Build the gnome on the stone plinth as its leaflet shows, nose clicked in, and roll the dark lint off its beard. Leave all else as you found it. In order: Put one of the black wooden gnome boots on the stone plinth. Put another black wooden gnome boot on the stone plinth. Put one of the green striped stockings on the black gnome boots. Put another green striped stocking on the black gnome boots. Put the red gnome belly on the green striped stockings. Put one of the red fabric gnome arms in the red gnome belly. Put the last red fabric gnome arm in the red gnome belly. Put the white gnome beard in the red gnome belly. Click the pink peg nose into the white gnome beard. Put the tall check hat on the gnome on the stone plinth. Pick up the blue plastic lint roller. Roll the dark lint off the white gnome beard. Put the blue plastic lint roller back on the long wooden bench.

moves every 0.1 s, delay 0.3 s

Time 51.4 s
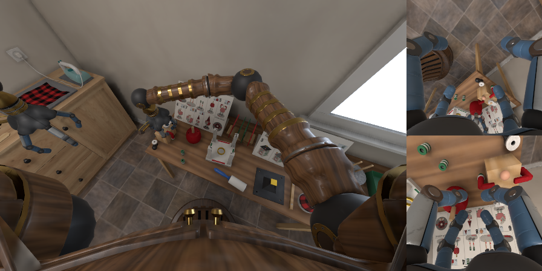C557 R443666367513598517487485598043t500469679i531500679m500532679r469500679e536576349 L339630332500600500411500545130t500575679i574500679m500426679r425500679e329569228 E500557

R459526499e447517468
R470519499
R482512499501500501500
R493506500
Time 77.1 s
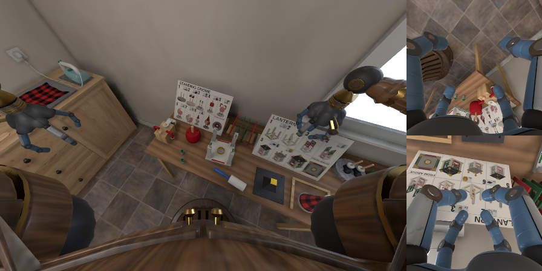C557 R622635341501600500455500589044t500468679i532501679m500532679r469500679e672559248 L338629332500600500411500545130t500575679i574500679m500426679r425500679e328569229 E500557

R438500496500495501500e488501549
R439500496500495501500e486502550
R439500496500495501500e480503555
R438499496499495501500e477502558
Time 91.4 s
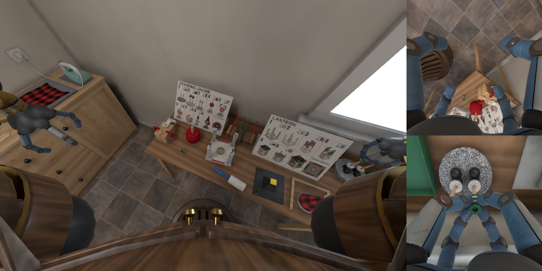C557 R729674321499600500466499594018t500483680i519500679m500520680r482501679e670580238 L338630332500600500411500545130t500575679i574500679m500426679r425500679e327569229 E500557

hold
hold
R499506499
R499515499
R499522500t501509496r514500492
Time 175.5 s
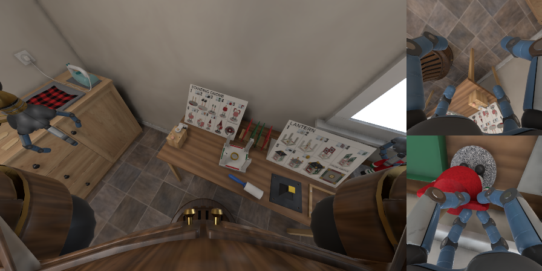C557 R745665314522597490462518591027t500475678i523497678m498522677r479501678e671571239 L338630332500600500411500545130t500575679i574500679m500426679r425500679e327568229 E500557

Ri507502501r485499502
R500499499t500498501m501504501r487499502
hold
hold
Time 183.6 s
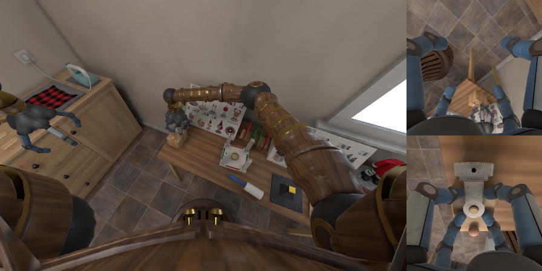C557 R458689384499600498535498406053t500463679i536500679m500535679r463500679e552588349 L339630332500600500411500545130t500575679i574500679m500426679r425500679e329569227 E500557

Rt500509497i490500496m500492496r508501496
Rt500514495i482500492m500485492r515501493
Rt500516493i477500488m500479489r521501490
Ri478499490
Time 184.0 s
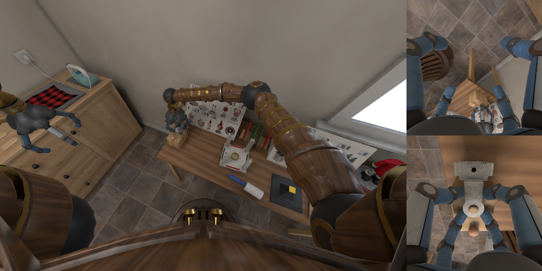C557 R458689384500600498535498406049t500462679i535500680m500531680r467499680e552588349 L339630332500600500411500545130t500575679i574500679m500426679r425500679e329569227 E500557

Rt500514494r519501491
Ri479498490
hold
hold
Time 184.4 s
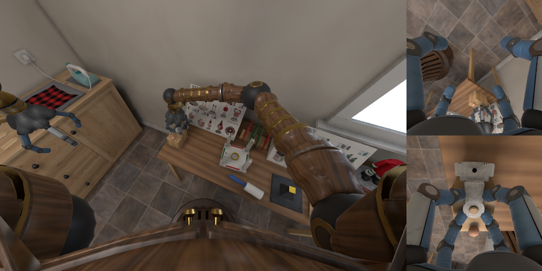C557 R458689384499600498535498406044t500466678i532501679m501529678r469499678e552588349 L339630331500600500411500545130t500575679i574500679m500426679r425500679e329569227 E500557

hold
Ri479497490m499481491r519502491
R502499498
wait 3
R501493498
R501486498
R501482499
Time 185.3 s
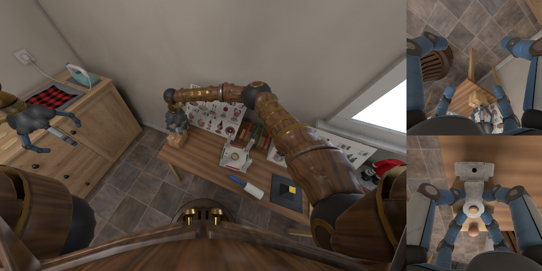C557 R458689384499600498535498406044t500465678i532501679m501529678r469499678e553588349 L339630331500600500411500545130t500575679i574500679m500426679r425500679e329569227 E500557

R502480499e500489502
R502472499e501484503
R501461499e501478504
R500449499i479496490m498481491r519503491e502474504
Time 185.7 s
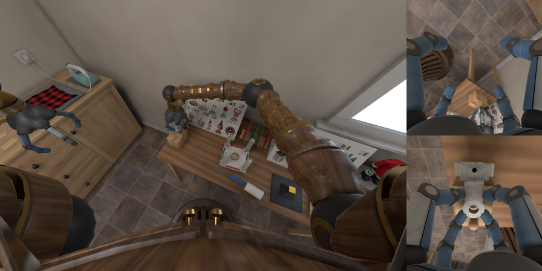C557 R458684384499600498535498406044t500465678i532501679m501529678r469499678e554586350 L339630331500600500411500545130t500575679i574500679m500426679r425500679e329569227 E500557

R501440499e505471503
R505438497499501500500e506468503
R511439496499503500500e511469502
R524445491499507500500e524472501
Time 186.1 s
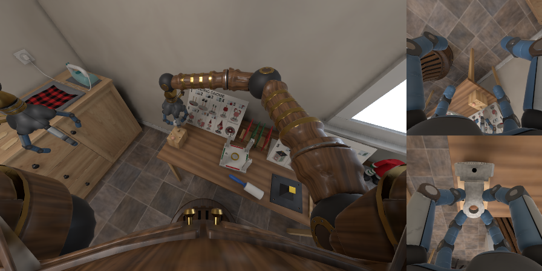C557 R458665384499600498535499406044t500465678i532501679m501529678r469499678e556576352 L339630331500600500411500545130t500575679i574500679m500426679r425500679e329569227 E500557

R538454487499512499500e537474498
R549469483499516499500e545483496
R556482481499519499500e551490493
R560492479499520499500e555491489
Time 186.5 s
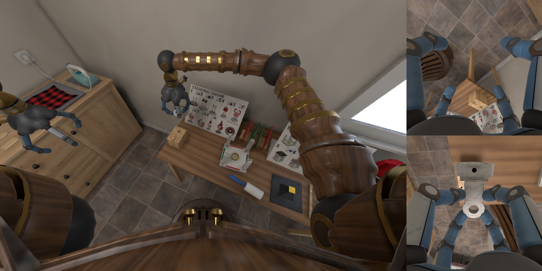C557 R466640381498600499528499404044t500465678i532501679m501529678r469499678e565562352 L339630331500600500411500545130t500575679i574500679m500426679r425500679e329569227 E500557

R561499478499520499500e556494485
R561500479499520499500e555498482
R561499479499521499500e553498479
R561501478499521499500e553497475
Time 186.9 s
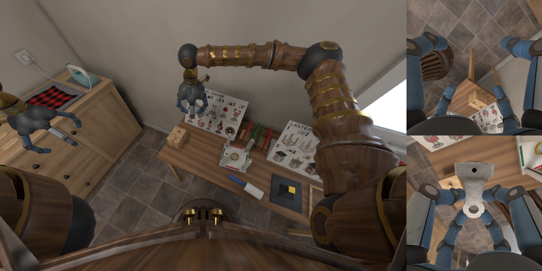C557 R489633373499600500500500400044t500465678i532501679m501529678r469499678e588554349 L338630331500600500411500545130t500575679i574500679m500426679r425500679e329568227 E500557

R561501479499520499500e550495472
R561500479499520499500i479495490m497481491e550496468
R561500479499520499500e549497464
R561500479499520499500e548497460
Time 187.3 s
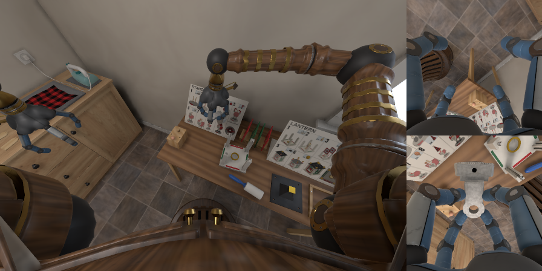C557 R515633364499600500469500405044t500465678i532501679m501529678r469499678e614552338 L338630332500600500411500545130t500575679i574500679m500426679r425500679e328569227 E500557

R561500479499521499500e546495456
R561500479499521499500e543496453
R561501479499520499500e541497449
R561500479499520499500e536497447
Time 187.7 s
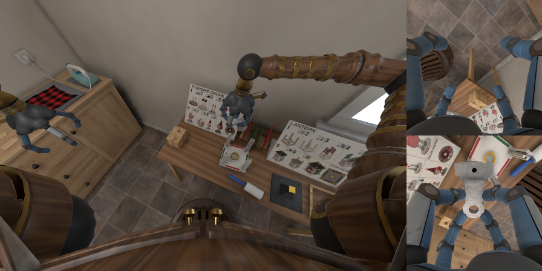C557 R541633355499600500442500419044t500465678i532501679m500529678r468499678e637550322 L338630332500600500411500545130t500575679i574500679m500426679r425500679e328569228 E500557

R561500479499520499500e534498443
R560500480499520499500e530496441
R560501480500520499500e525497440
R561501481500520499500e520498440
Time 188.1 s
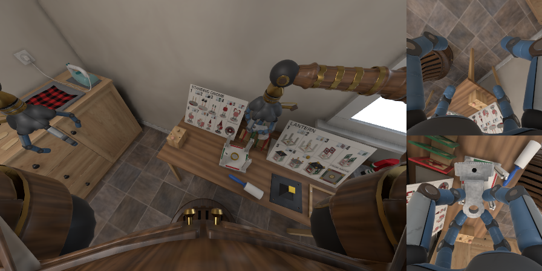C557 R568633346500600500420500441044t500465678i532501679m500529678r468499678e655549298 L338630332500600500411500545130t500575679i574500679m500426679r425500679e328569228 E500557

R561502482499520499500e517497440
R561503483499519499500e511498445
R561502484499519499500e508499447
R561502484500519499500e503498452
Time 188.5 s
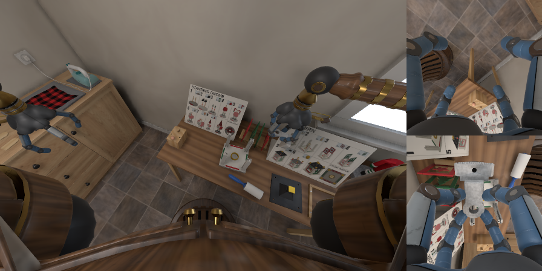C557 R594634338500600500405500468044t500465678i532501679m500529678r468499678e667548270 L338630332500600500411500545130t500575679i574500679m500426679r425500679e328569228 E500557

R561503485500519499500e501500456
R561503485499519499500e500501460
R561504486499519499500t500515494i479494490m496482491r519504491e498499467
R561505487500519498500e498501470
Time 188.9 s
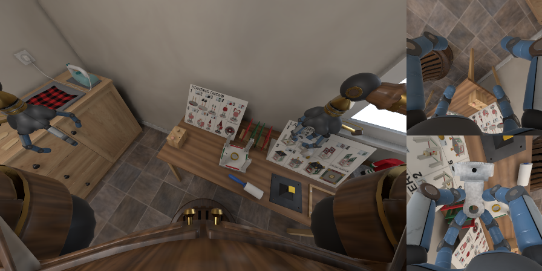C557 R621635331500600499400500497044t500465678i532501679m500529678r468499678e671548244 L338630332500600500411500545130t500575679i574500679m500426679r425500679e328569228 E500557

R561504488500519498500e498503474
R561504488499519499500e498503479
R561505487499519499500e498504485
R561504488499519499500e498501488
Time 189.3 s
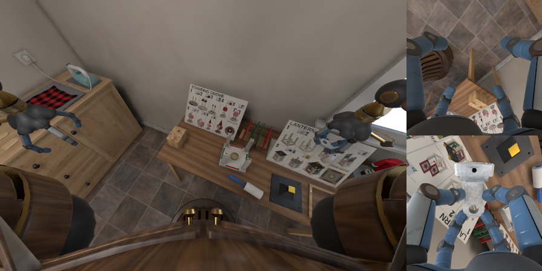C557 R648637325500600498404501526044t500465679i532501679m500529678r468499678e670549228 L338630332500600500411500545130t500575679i574500679m500426679r425500679e328569229 E500557

R560504488500519499500e499503494
R561504488500519499500e500505497
R561504488500518498500e501506501
R561505488499518498500e501507503
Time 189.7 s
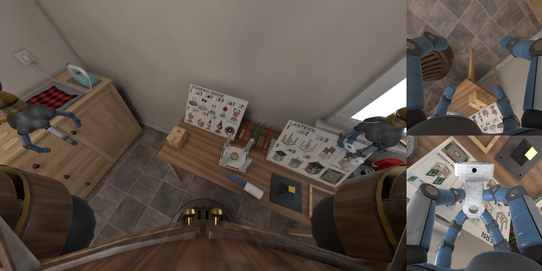C557 R675639320499600497415501553044t500465679i532501679m500529678r468499678e669550220 L338630332500600500411500545130t500575679i574500679m500426679r425500679e328569229 E500557

R560505488499519499500e502506509
R560504488499519499500e503507514
R560503488500518498500e503507515
R555504490500517498500e503506519
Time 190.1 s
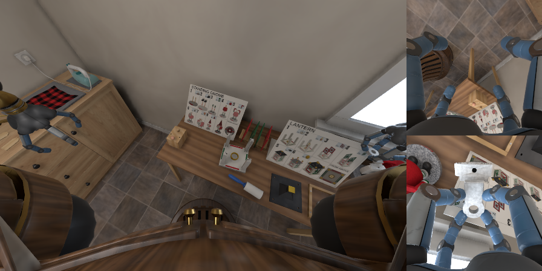C557 R702641314498600496434502575044t500465679i532501679m500529678r468499678e669553220 L338630332500600500411500545130t500575679i574500679m500426679r425500679e327569229 E500557

R549503491499515498500
R536502494499511498500
R522501496500507498500
R510500498500504498500
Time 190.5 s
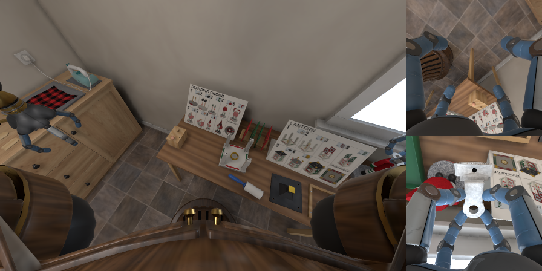C557 R730643309497600496459503591044t500465679i532501679m500529678r468499678e671557229 L338629332500600500411500545130t500575679i574500679m500426679r425500679e327569229 E500557

R502498499
hold
Rt500515493i479493490
hold
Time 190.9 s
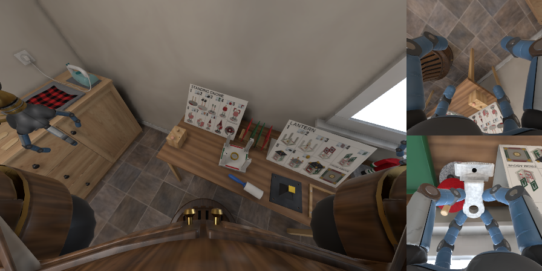C557 R736644307497600496466503594044t500465679i532501679m500529678r468499678e671559232 L338629332500600500411500545130t500575679i574500679m500426679r425500679e327569229 E500557

hold
R499499500
R498499500
hold
hold
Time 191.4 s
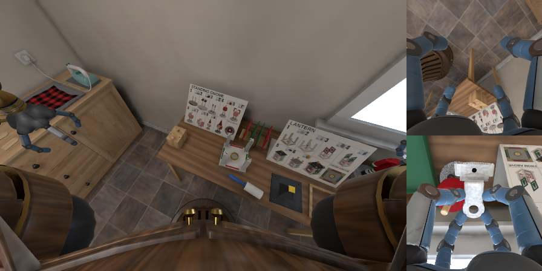C557 R736644308498600495466504594044t500465679i532500679m500529678r468499678e671559232 L338629332500600500411500545130t500575679i574500679m500426679r425500679e327569229 E500557

hold
R510499499500499501500
R521499499
R529499500499499500500e501503531
R534500500498499500500e500505542
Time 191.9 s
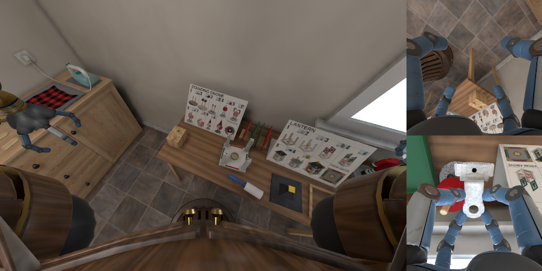C557 R736644308498600495466504594044t500465679i532500679m500529678r468499678e671559232 L338629332500600500411500545130t500575679i574500679m500426679r425500679e327569229 E500557

R532500499e499508545
R525502499499500500500
R518502499499500499500i479492490m495482492r519505491
R508506499
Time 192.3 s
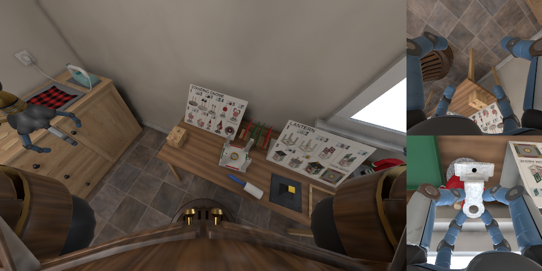C557 R748644308496600494464504593044t500465679i532500679m500529678r468499678e671562246 L338630332500600500411500545130t500575679i574500679m500426679r425500679e327569229 E500557

R502509498
R500509498
R500508499
R499508500
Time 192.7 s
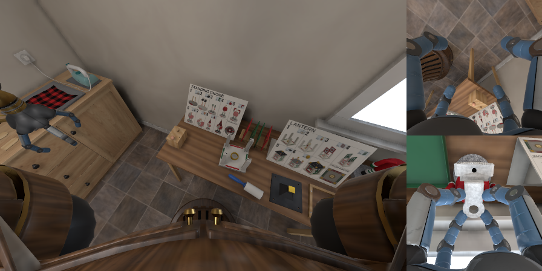C557 R756646308495600493464505593044t500466679i532500679m500529678r468499678e670565260 L337629332500600500411500545130t500575679i574500679m500426679r425500679e327569228 E500557

R499506500
hold
hold
hold
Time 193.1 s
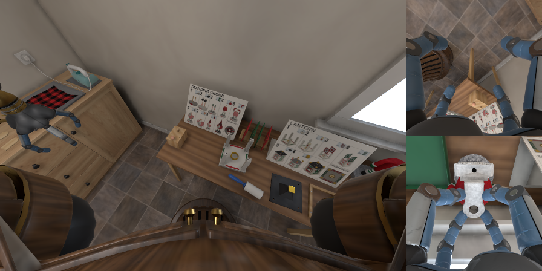C557 R756650307496600493464505593044t500466679i532500679m500529678r468499678e669568261 L338629332500600500411500545130t500575679i574500679m500426679r425500679e327569229 E500557

hold
hold
hold
R499509499
